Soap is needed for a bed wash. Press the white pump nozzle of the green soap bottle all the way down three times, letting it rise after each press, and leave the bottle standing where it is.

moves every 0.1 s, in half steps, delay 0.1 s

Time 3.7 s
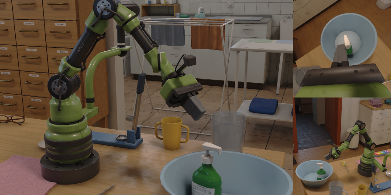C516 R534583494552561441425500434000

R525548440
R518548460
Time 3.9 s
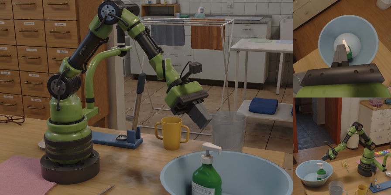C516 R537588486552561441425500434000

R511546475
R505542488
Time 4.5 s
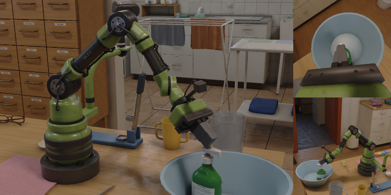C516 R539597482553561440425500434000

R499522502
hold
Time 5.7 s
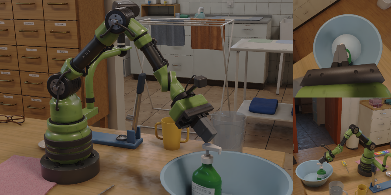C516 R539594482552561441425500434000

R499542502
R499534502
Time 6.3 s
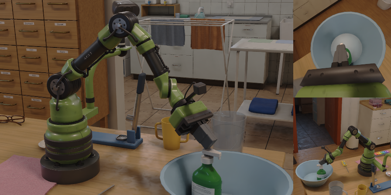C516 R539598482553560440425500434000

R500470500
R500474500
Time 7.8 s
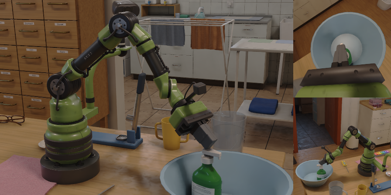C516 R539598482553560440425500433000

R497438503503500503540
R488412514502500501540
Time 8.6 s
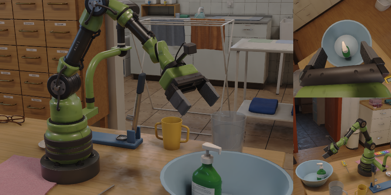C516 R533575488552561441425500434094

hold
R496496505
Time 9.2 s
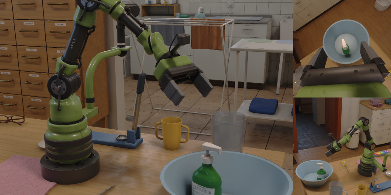C516 R530570492552561441425500434094

hold
hold
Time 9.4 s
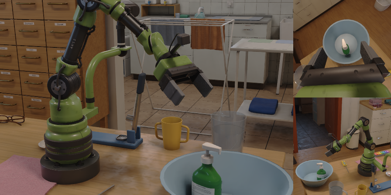C516 R530570492552561441425500434094

hold
hold
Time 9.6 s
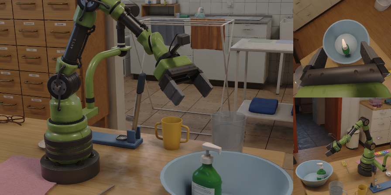C516 R530570492552561441425500434094

hold
hold
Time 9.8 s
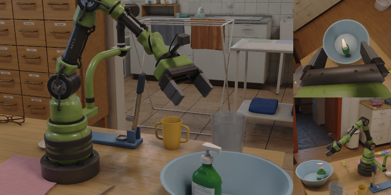C516 R530570492552561441425500434094

done
